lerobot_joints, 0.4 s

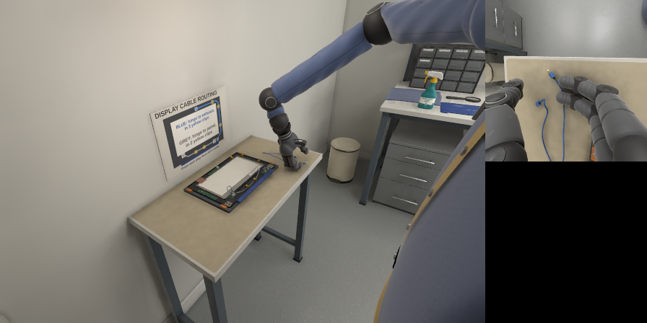R joints 86 47 -122 88 -77 -12 38, 693 -536 830, -16 -37 -92, -13 93 -35, 63, tips 0 -91 176, 15 -4 167, -15 -7 165. Torso joints 845. Base. Camera 164 330 1468, 61 -59 -52, -72 -70 -5
{"j1.pos": 86.3, "j2.pos": 46.9, "j3.pos": -121.6, "j4.pos": 88.3, "j5.pos": -77.5, "j6.pos": -11.7, "j7.pos": 38.5, "grip.pos": 41, "thumb_x.pos": 0.0, "thumb_y.pos": -90.6, "thumb_z.pos": 175.9, "index_x.pos": 15.2, "index_y.pos": -3.6, "index_z.pos": 167.1, "middle_x.pos": -15.2, "middle_y.pos": -7.2, "middle_z.pos": 164.7, "t1.pos": 844.8, "forward.pos": 0.0, "left.pos": 0.0, "turn_left.pos": 0.0}

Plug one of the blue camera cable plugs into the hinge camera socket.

{"j1.pos": 86.7, "j2.pos": 46.5, "j3.pos": -123.0, "j4.pos": 87.4, "j5.pos": -78.1, "j6.pos": -4.9, "j7.pos": 51.4, "grip.pos": 46, "thumb_x.pos": 0.0, "thumb_y.pos": -90.4, "thumb_z.pos": 175.8, "index_x.pos": 15.2, "index_y.pos": -3.5, "index_z.pos": 166.8, "middle_x.pos": -15.2, "middle_y.pos": 7.2, "middle_z.pos": 173.4, "t1.pos": 845.9, "forward.pos": 0.0, "left.pos": 0.0, "turn_left.pos": 0.0}
